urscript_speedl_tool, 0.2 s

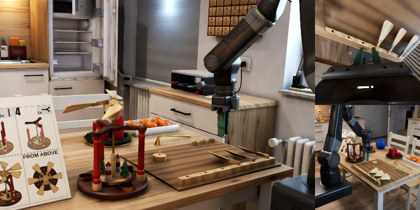R 223 303 1191, 2 100 -4, 49 2 87, 25. Base. Camera 449, 1 18 98, 100 -3 0

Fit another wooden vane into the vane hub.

speedl(in_tool([-0.054, 0.089, 0.092, -0.01, -0.01, 0.71]), a=5)
rq_move(197)
set_base([0.000, 0.000, 0.00])
